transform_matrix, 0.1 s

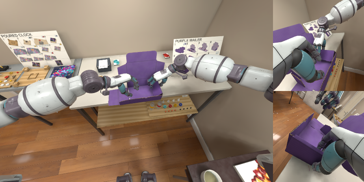R 647 -189 890, 4 17 -98, -8 98 17, 41, tips 21 27 153, 30 89 155, 6 89 154. L 525 -11 1004, -7 -46 -88, -69 66 -30, 34, tips 21 -31 153, 30 -85 155, 6 -85 155. Base. Head -4 53. Camera 138 -5 1511, 60 -4 -80, -7 -100 0
right matrix: -0.996 -0.084 0.035 0.647 -0.076 0.982 0.175 -0.189 -0.049 0.171 -0.984 0.890; gripper: 0.041; thumb: 0.021 0.027 0.153; index: 0.030 0.089 0.155; middle: 0.006 0.089 0.154
left matrix: -0.724 -0.687 -0.065 0.525 -0.587 0.663 -0.465 -0.011 0.363 -0.298 -0.883 1.004; gripper: 0.034; thumb: 0.021 -0.031 0.153; index: 0.030 -0.085 0.155; middle: 0.006 -0.085 0.155
base: 0.000 0.000 0.000
head: -0.071 0.921

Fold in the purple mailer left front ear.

right matrix: -0.996 -0.084 0.035 0.647 -0.076 0.982 0.174 -0.189 -0.049 0.171 -0.984 0.889; gripper: 0.027; thumb: 0.022 0.030 0.153; index: 0.030 0.087 0.155; middle: 0.005 0.088 0.154
left matrix: -0.621 -0.779 -0.093 0.524 -0.620 0.560 -0.550 0.004 0.480 -0.284 -0.830 1.003; gripper: 0.039; thumb: 0.021 -0.027 0.153; index: 0.030 -0.089 0.155; middle: 0.006 -0.089 0.155
